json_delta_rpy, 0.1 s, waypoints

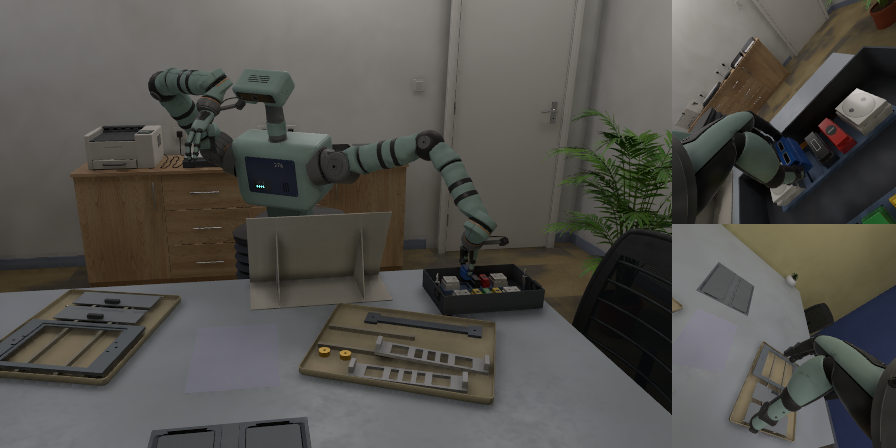R 487 5 448, 0 0 -100, 100 0 0, 81, tips 13 -10 103, 18 89 104, 3 90 105. L 118 669 73, 0 -1 -100, 85 52 -1, 24, tips 13 -16 104, 12 -67 105, 6 -38 52. Base. Camera 1738 913 742, -88 -37 -31, -38 92 0

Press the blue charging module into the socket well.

{"right": {"position": {"x": -0.7, "y": -0.6, "z": 0.6}, "rotation": {"roll": -0.3, "pitch": 0.1, "yaw": 0.0}}, "left": {"position": {"x": 0.0, "y": 0.0, "z": -16.0}, "rotation": {"roll": 0.4, "pitch": 0.0, "yaw": -0.1}, "grip": 0.12, "thumb": {"thumb_x": 3.8, "thumb_y": -38.5, "thumb_z": -16.2}, "index": {"index_x": 6.0, "index_y": 38.8, "index_z": -14.9}, "middle": {"middle_x": 0.0, "middle_y": 0.5, "middle_z": 0.6}}}
